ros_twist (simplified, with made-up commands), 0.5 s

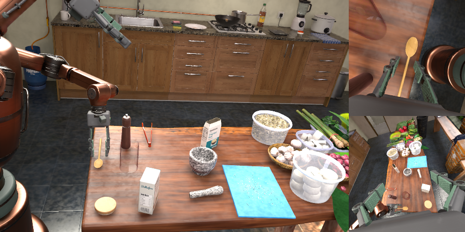R 414 -480 612, 71 -25 -66, -37 -93 -5, 138. L 456 -241 31, -12 -25 -96, -85 53 -3, 49. Camera -106 -1293 873, 61 64 -47, 76 -64 10

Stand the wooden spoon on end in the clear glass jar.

right_twist: {linear: {x: 0.000, y: 0.000, z: 0.000}, angular: {x: 0.00, y: 0.00, z: 0.00}}
right_gripper: {position: 0.138}
left_twist: {linear: {x: -0.001, y: 0.000, z: -0.005}, angular: {x: 0.00, y: 0.00, z: 0.00}}
left_gripper: {position: 0.000}
